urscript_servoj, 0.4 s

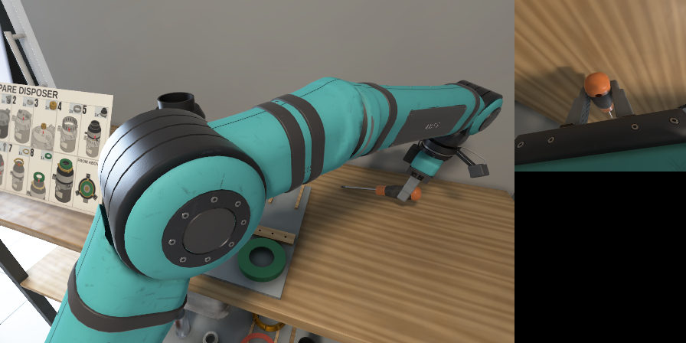R joints 41 28 70 10 85 -106, 736 -537 68, 7 16 -98, -90 44 0, 32. Base. Camera 146 -328 461, 80 23 -55, 28 -96 0
servoj([0.7168, 0.4898, 1.2179, 0.1733, 1.4814, -1.8506])
rq_move(181)
set_base([0.000, 0.000, 0.0000])

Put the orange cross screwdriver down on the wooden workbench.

servoj([0.6881, 0.4841, 1.3113, 0.0047, 1.3429, -1.8041])
rq_move(193)
set_base([0.000, 0.000, -0.0001])
